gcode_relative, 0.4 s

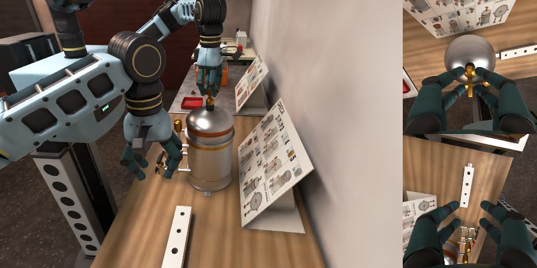R 361 -315 330, 0 0 -100, -99 -16 0, 36, tips 19 -26 131, 19 26 131, -19 26 131, -19 -26 131. L 452 16 367, 0 0 -100, -23 -97 -1, 17, tips 19 16 130, 19 -17 131, -19 -16 130, -19 16 131. Base. Camera 492 -646 634, -9 83 -55, 100 10 -2

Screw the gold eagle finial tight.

T1 G91 G1 X0.0 Y0.0 Z0.0 A0.0 B0.0 C0.0 S35.9
T2 G91 G1 X0.2 Y-0.2 Z5.6 A0.0 B0.0 C0.0 S21.5
T2 M100 (thumb) 0.0 -1.8 0.1
T2 M100 (index) 0.0 1.5 -0.1
T2 M100 (middle) 0.0 1.5 0.0
